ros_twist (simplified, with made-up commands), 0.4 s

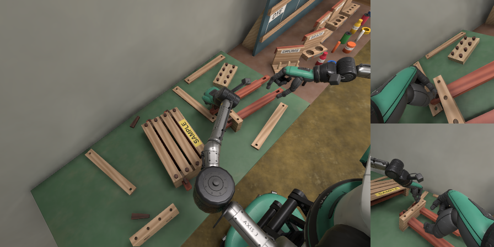R 454 -250 212, 25 49 -84, 94 7 32, 21, tips 15 22 124, 15 72 125, 6 43 74, -10 40 66, -21 39 59. L 627 -128 89, -2 -21 -98, -99 15 -1, 0, tips 12 -44 123, 17 -49 125, 7 -45 63, -10 -43 56, -22 -41 51. Base. Camera 291 326 828, 41 -32 -85, -68 -73 -6

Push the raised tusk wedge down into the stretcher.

right_twist: {linear: {x: 0.000, y: 0.000, z: 0.000}, angular: {x: 0.00, y: 0.00, z: 0.00}}
right_gripper: {position: 0.021}
right_thumb: {thumb_x: 0.000, thumb_y: 0.000, thumb_z: 0.000}
right_index: {index_x: 0.000, index_y: 0.000, index_z: 0.000}
right_middle: {middle_x: 0.000, middle_y: 0.000, middle_z: 0.000}
right_ring: {ring_x: 0.000, ring_y: 0.000, ring_z: 0.000}
right_little: {little_x: 0.000, little_y: 0.000, little_z: 0.000}
left_twist: {linear: {x: 0.000, y: 0.000, z: -0.012}, angular: {x: 0.00, y: 0.00, z: 0.00}}
left_gripper: {position: 0.000}
left_thumb: {thumb_x: 0.000, thumb_y: 0.000, thumb_z: 0.000}
left_index: {index_x: 0.000, index_y: 0.000, index_z: 0.000}
left_middle: {middle_x: 0.000, middle_y: 0.000, middle_z: 0.000}
left_ring: {ring_x: 0.000, ring_y: 0.000, ring_z: 0.000}
left_little: {little_x: 0.000, little_y: 0.000, little_z: 0.000}
cmd_vel: {linear: {x: 0.000, y: 0.000}, angular: {z: 0.000}}
